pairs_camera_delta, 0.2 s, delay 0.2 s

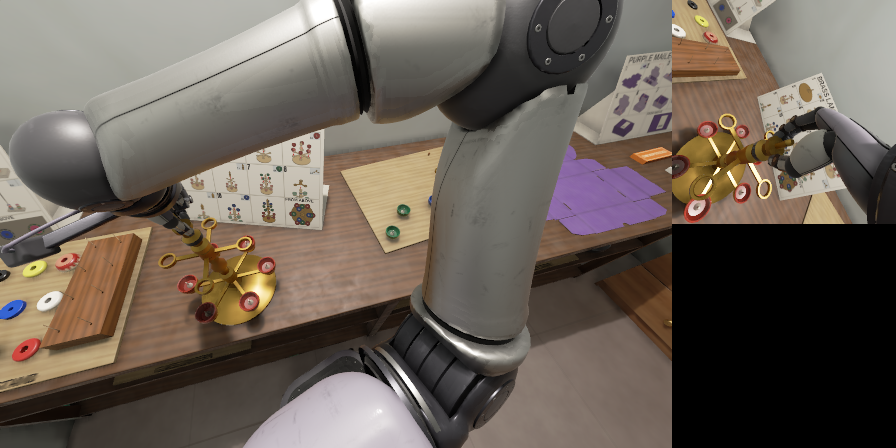R -241 1 350, 0 60 80, -54 -68 50, 18, tips 7 23 104, 19 55 105, 7 54 105, -8 36 47. Base. Head -31 54. Camera 556, 0 -59 -81

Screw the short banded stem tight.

position x=+1 y=-1 z=+0 rotation rx=+0.4 ry=+0.4 rz=+0.5 grip=-18 thumb thumb_x=+14 thumb_y=+40 thumb_z=-23 index index_x=-3 index_y=-23 index_z=-10 middle middle_x=-3 middle_y=-18 middle_z=-9 ring ring_x=+0 ring_y=-1 ring_z=+1 | base forward=+0 left=+0 turn_left=+0.0
